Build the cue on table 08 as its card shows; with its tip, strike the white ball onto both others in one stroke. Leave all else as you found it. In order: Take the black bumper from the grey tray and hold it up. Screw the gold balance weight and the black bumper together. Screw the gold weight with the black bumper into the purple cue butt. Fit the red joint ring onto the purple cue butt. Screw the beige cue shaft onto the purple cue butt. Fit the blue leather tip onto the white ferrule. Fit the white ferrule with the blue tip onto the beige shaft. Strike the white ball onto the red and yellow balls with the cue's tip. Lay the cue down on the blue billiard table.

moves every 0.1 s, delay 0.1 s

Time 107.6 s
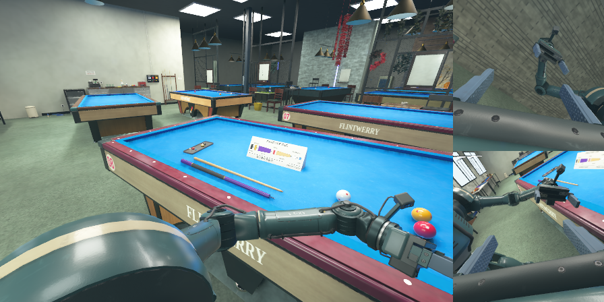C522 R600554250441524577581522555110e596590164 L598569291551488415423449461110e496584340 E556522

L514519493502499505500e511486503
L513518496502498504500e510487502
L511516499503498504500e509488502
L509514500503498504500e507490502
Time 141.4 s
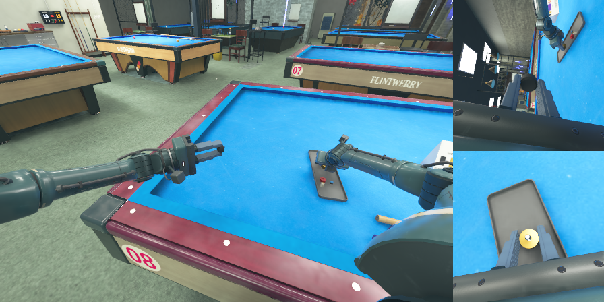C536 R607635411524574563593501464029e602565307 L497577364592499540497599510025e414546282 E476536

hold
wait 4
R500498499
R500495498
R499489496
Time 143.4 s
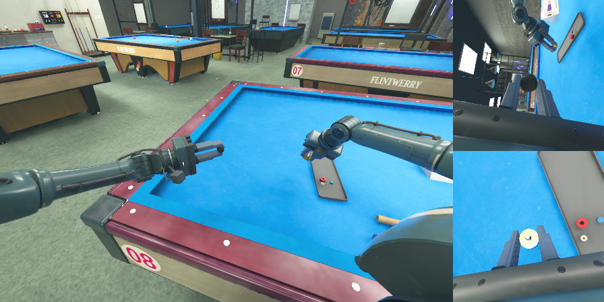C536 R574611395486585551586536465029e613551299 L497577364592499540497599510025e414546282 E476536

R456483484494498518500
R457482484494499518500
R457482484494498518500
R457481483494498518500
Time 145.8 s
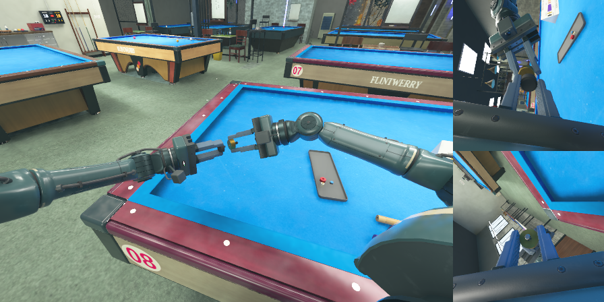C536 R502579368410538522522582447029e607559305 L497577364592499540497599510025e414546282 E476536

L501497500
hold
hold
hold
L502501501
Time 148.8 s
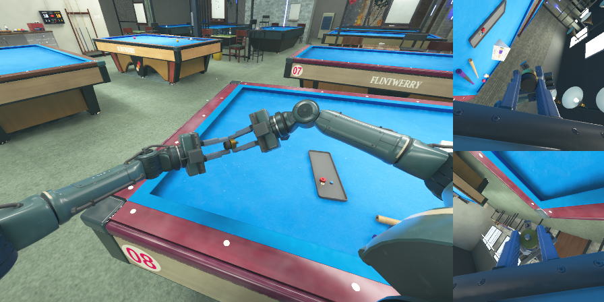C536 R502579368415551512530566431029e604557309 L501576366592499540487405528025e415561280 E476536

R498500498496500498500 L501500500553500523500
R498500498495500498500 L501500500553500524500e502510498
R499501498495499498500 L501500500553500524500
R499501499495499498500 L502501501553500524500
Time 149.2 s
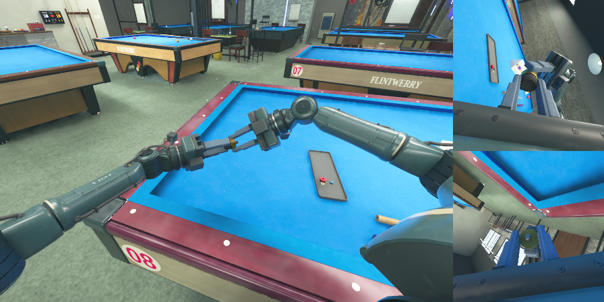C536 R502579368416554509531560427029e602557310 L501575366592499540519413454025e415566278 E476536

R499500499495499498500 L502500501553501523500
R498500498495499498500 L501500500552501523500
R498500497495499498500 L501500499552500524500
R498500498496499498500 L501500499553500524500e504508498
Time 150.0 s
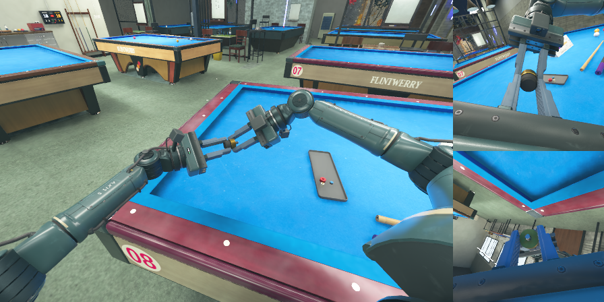C536 R502579367420559501534548419029e599557313 L501576366591499540534558425025e419575276 E476536

R498500499496499498500 L501500500549501522532
L501500500531501514500
R500500500499500499500 L501500500512500506500
R500500499
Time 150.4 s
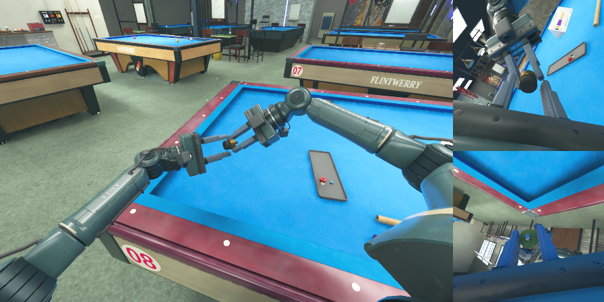C536 R502579367421561498536544418029e597557314 L501576366592499540514594470045e422579275 E476536

L500500500
hold
L500500500497500498500
R500500500502500501500 L500500500479500490500
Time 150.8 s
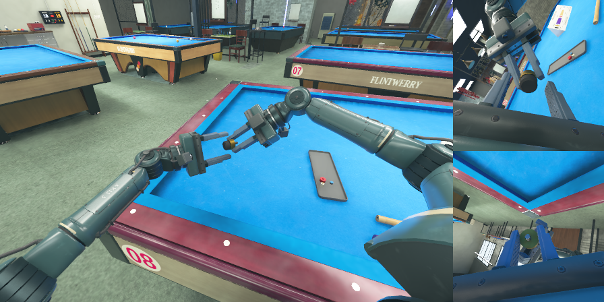C536 R502579367421562498536543418029e597557314 L501576366591499540514594470057e422579275 E476536

R500500500504500502500 L500500500459500482500
R500500501504500502500 L499500500450500478500e491488504
R500499501504500502500 L499500500449500477500
R500499500504500502500 L500500500448500477500
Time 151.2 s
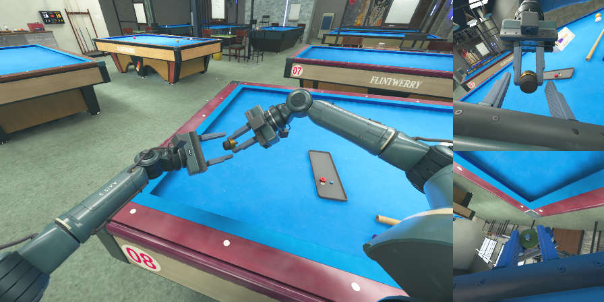C536 R502579367420560501535548420029e598557313 L501576366592499540534557425057e420576276 E476536

R500499500505500503500 L500500500448500477500
R500500500505500503500 L499499500448500477500
R500500500504500502500 L499500500448500477500
R500499500504500502500 L500500500448500477500
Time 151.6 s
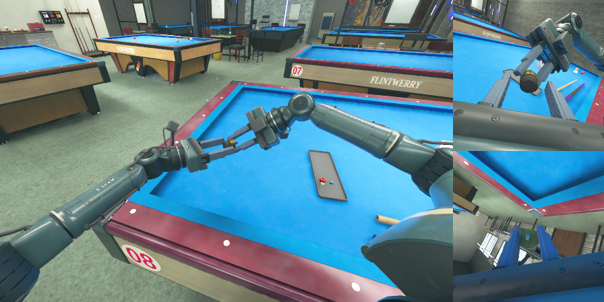C536 R502579367418557505533555423029e600558312 L501576366592499540539477411057e418572277 E476536

R500499501504500502500 L500501500448500478500
R500500500504500502500 L500500500448500478500e495485504
R500500500505500502500 L500500500448499477500
R500500500505500502500 L500500499448499477500
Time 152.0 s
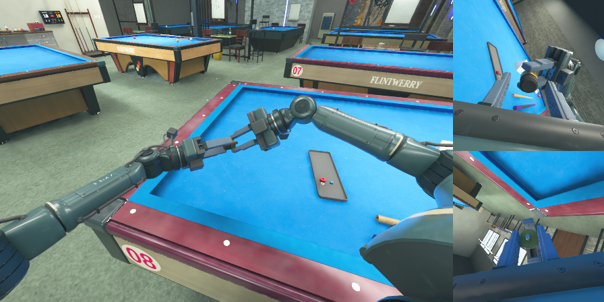C536 R502579367416554508532560427029e602558310 L501576366592499540519412455057e416567278 E476536

R500499501504500502500 L500500499448500477500
R500499501504500502500 L500499500448500477500
R500499500505500502500 L500500500448500477500
R500500500505500502500 L500500500449500477500e499485503
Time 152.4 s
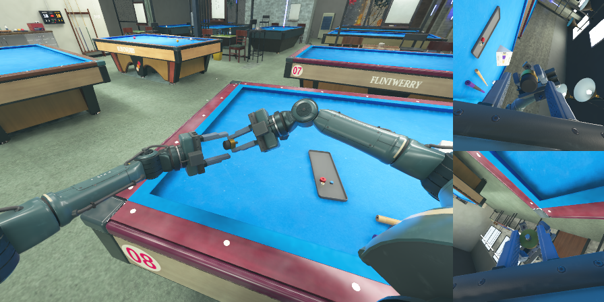C536 R502579368415551511530566431029e603558309 L501576366592499540486406530057e415562279 E476536

R500499500504500502500 L500500500448500477500
R500500500504500502500 L500499500448500477500
R500500500504500502500 L500500500448500477500
R500499500504501502500 L500500500449500477500
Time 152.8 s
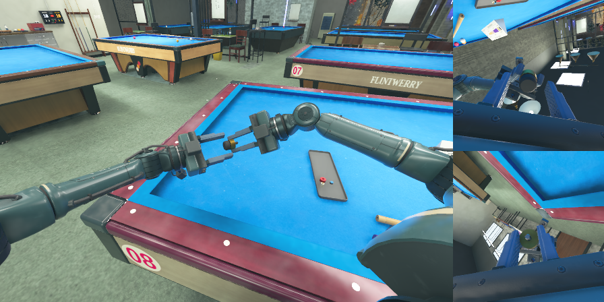C536 R502579368413547515528571436029e604558308 L501576366592499540463461584057e415557281 E476536

R500499500504500502500 L499500500449500477500
R500499501505500502500 L500500500448500477500
R500500501505500502500 L500500500448500477500
R500500500504500502500 L500499499448500477500
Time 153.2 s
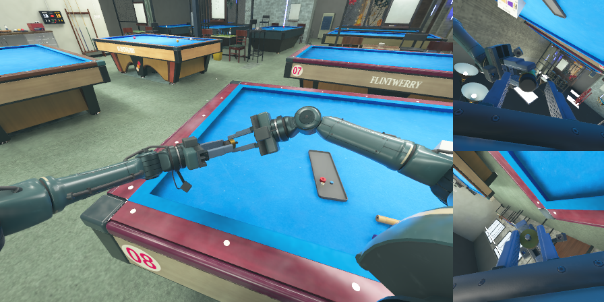C536 R502579368412544518526576440029e605558306 L501576366592499540464542584057e416552282 E476536

R499499500504500502500 L500500499448500477460e504487504
R499499500505500502500e503497498 L500500500448500477460
R500500500504500502500 L500500501452500478460
R501499500 L500500500470500486460
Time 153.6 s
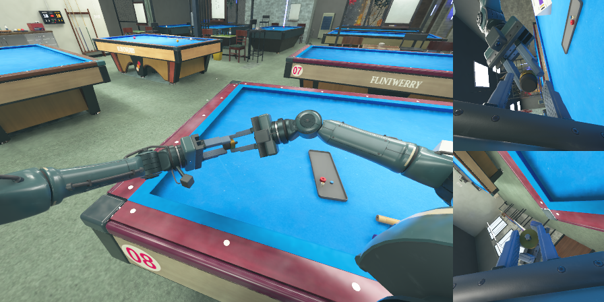C536 R502578368411540521523581446029e606558305 L501576366592499540489595528044e417547283 E476536

R500500500501500501500 L500500500488500495460
R500500500
R500500500500500500500 L500500500504500502500
R500500500498500499500 L500500500522500510500
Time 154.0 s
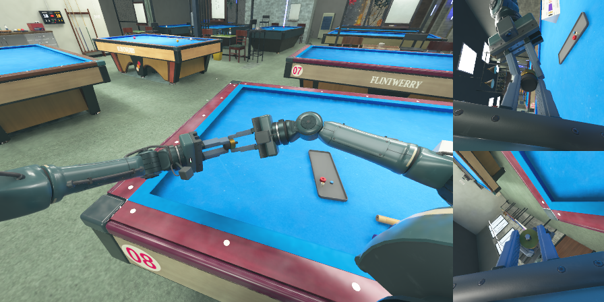C536 R502578368410539521522582447029e607558305 L501576366592499540496599510025e418545284 E476536

R500500499496500498500 L500500500541500518500
R500500499496500498500 L500500500550500522500e497509498
R500500500496500498500 L500500500551500523500
R500500500495500498500 L500500500552500523500
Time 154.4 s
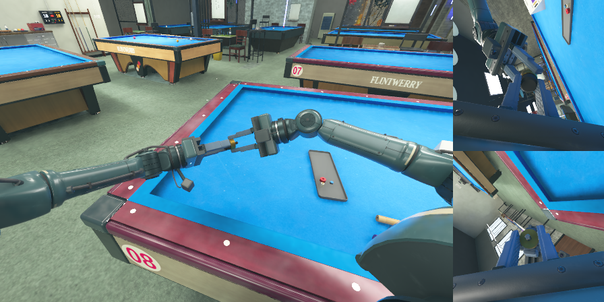C536 R502579368411542520524578443029e606558306 L501576366592499540474573563024e417549283 E476536

R500500499495500498500 L500501500552500523500
R500500499496500498500 L500500500552500523500
R500500499496500498500 L500500500552500523500
R500500499495499498500 L500500500552500523500
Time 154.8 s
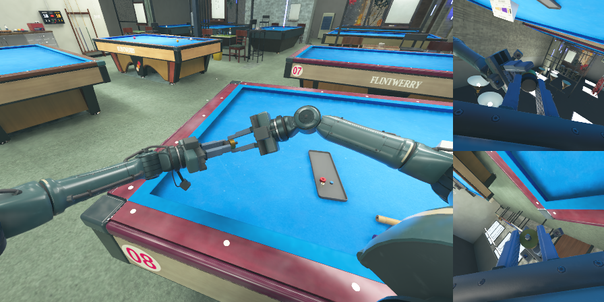C536 R502579368413546517527574438029e605557307 L501576366592499540460499592024e415554282 E476536

R500500500495499499500 L500500501552500523500e499507497
R500500499496499499500 L500500500552500523500
R500500499496500498500 L500499500552500523500
R500500499495500498500 L500500500552500523500
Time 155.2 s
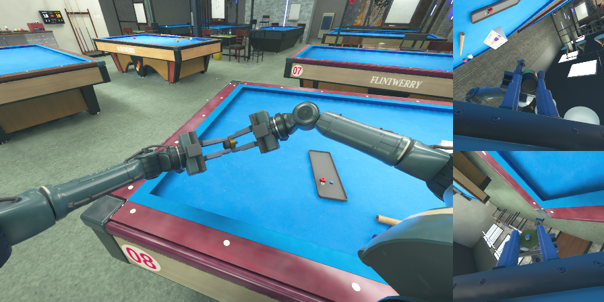C536 R502579368414549514528569433029e604557308 L501576366592499540473425561024e415558281 E476536

R500500499495499498500 L500500500549500522500
L500500500531500514500
hold
hold
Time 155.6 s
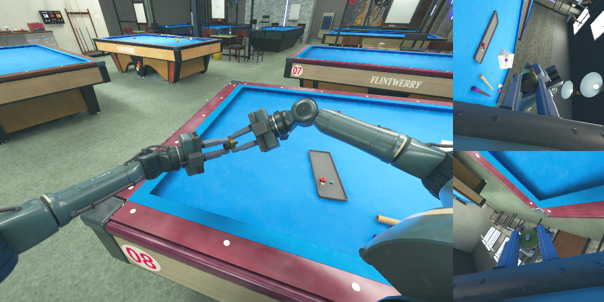C536 R502579368415551511530564430029e603557309 L501576366592499540495401510024e415563279 E476536

hold
R500500500498500499500 L500500500521501509500
R500500499497500498500 L500500500542501519500
R500500499496500498500 L500500500551500523500
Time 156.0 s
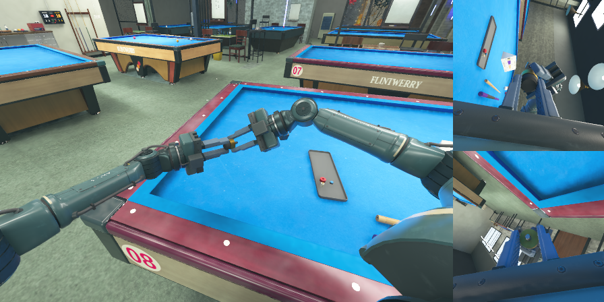C536 R502579368415552510530563429029e603557309 L501576366592499540504401489024e415563279 E476536

R501501499495499498500 L501500500552500523500
R501500500495499498500 L501500501552500523500
R500500500496500498500 L500499500552501523500e504508499
R500500499496500498500 L500499500552501523500
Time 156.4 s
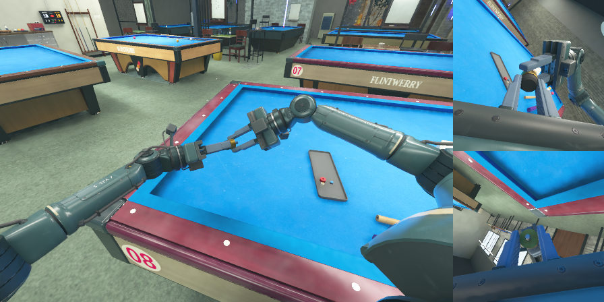C536 R502579368417555506532557425029e601557311 L501576366592499540532441426024e416569277 E476536

R500500499496500498500 L500500500552501523500
R500501500496499497500 L501500500552500523500
R500500500495499497500 L500500500552500523500
R500500499495500498500 L501500499552500523500
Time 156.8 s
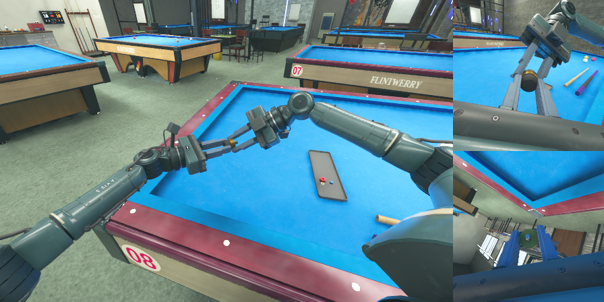C536 R502579367419558502534551421029e600557312 L501576366591499541540521411024e418573276 E476536

R500500499496500498500 L501500499551501523500
R500500500496500498500 L501500500552501523500
R500500500496500498500 L500500500548500522534e505506499
L500500500531500514500
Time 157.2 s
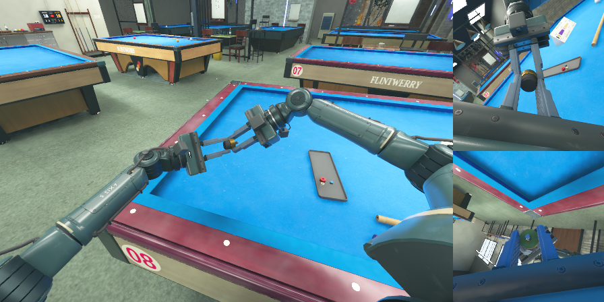C536 R502579367421561499536545418029e598557314 L501576366591499541522586454025e421578275 E476536

L500499500
hold
hold
hold
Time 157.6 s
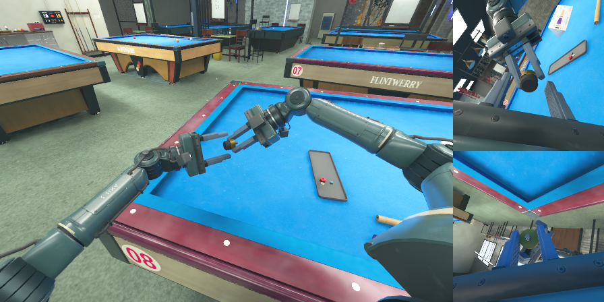C536 R502579367421561498536544418029e597557314 L501576366591499541514595471058e422579275 E476536

L500500500497500499500
R500499500502500501500 L500500500479500491500
R500499500503500502500 L500500500459500482500
R500500500504500502500 L499500500450500477500
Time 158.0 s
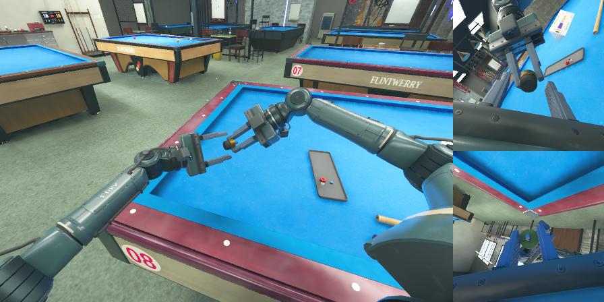C536 R502579367420561499536546419029e598557314 L501576366591499540522585452058e421578275 E476536

R500500501504500502500 L500500500448500477500
R500500500505500502500 L500500500448500477500
R500499500505500502500 L500500500448500477500e493487504
R500499500504500502500 L499501500448500477500
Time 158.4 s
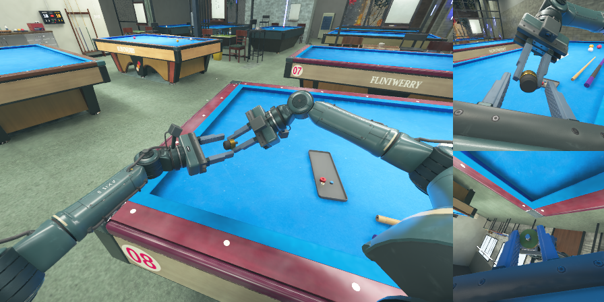C536 R502579367419558503534552422029e599557313 L501576366592499540539518410058e419575276 E476536

R500499501504500502500 L500500500448500477500
R500500500504500502500 L500500499448500477500
R500500500505500502500 L500500499448500477500
R499499500505500502500 L500500500448500477500
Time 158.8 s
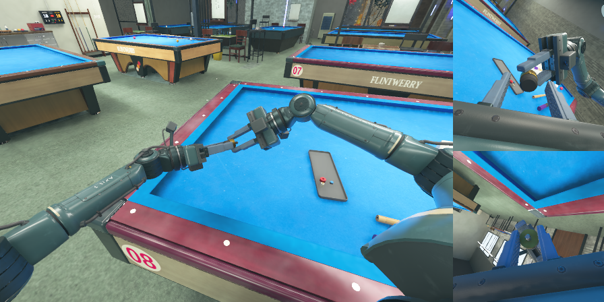C536 R502579367417556506533557425029e601557311 L501576366592499540531439427058e417570277 E476536

R499499501504500502500 L500500501448500478500
R500500500504500502500 L500500500448500478500e496484504
R501500500504500502500 L500499500448499477500
R500499500505500502500 L500500500448499477500
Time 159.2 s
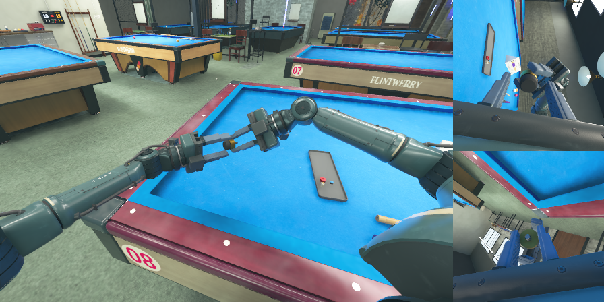C536 R502579367416553510531563429029e602558310 L501576366592499539503400492058e415564279 E476536

R500499500505500503500 L500500500449500477500
R500500500504500502500 L500500500449500477500
R500500501504500502500 L500500500448500477500
R500499501504500502500 L500500500448500477500
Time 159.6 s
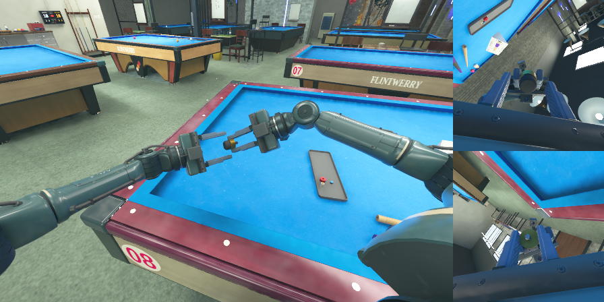C536 R502579368414549514529569434029e604558308 L501576366592499540469435569058e415559280 E476536

R500500500504500502500 L500499500449500477500
R500499500505500502500 L501499499449500477500e502485505
R500499500505500502500 L500500500448500477500
R500499500504500502500 L500500500448500477500
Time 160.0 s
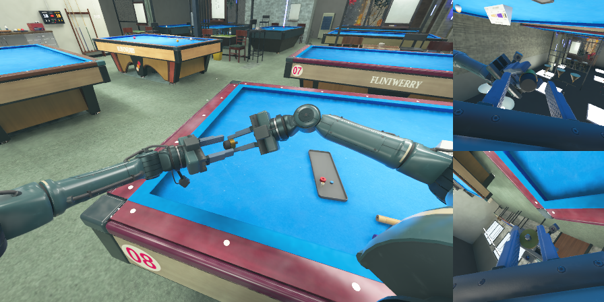C536 R502579368413546517527574438029e605558307 L501575366592499540460501592058e415554282 E476536

R500500500504500502500 L500500500448500477500
R500500500504500502500 L500500500448500477500
R500499500505500502500 L500500500448500477460
R499499501505500502500e503496498 L500500500448500477460
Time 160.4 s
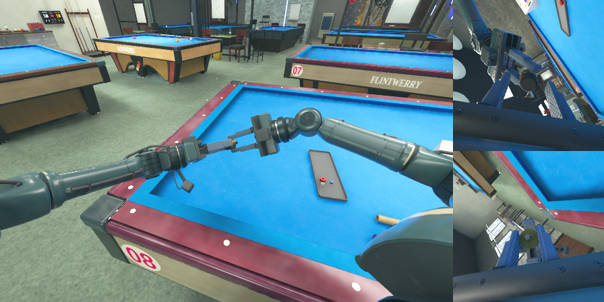C536 R502578368411542519525578443029e606558306 L501576366592499540474575561057e416549283 E476536

R500500500504500502500 L500500500452500478460
L500500500470500486460
R500500500 L500500500489500495465
hold
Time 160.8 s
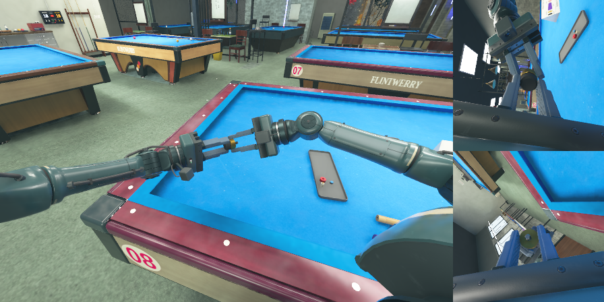C536 R502578368410539521523581447029e607558305 L501576366592499540496599511026e418546284 E476536

L500500500504500502500
R500500500499500500500 L501500500521500509500
R500500500497500499500 L501500499540500518500e498505499
R500500500495500498500 L500500499550500522500
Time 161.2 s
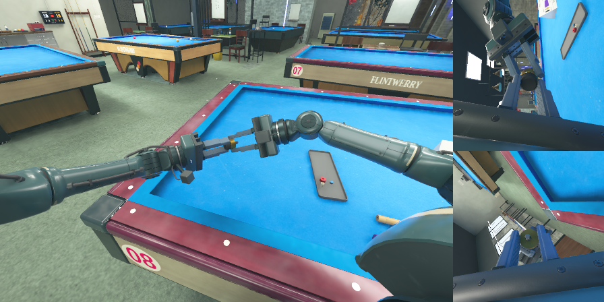C536 R502579368411540521523581446029e607558305 L501576366591499540488595530025e417547283 E476536

R500500500495500498500 L500500499552501523500
R500500500495501498500 L501501500552501523500
R500500500496500499500 L501500500552500523500
R499499499496500499500 L500500500552500523500
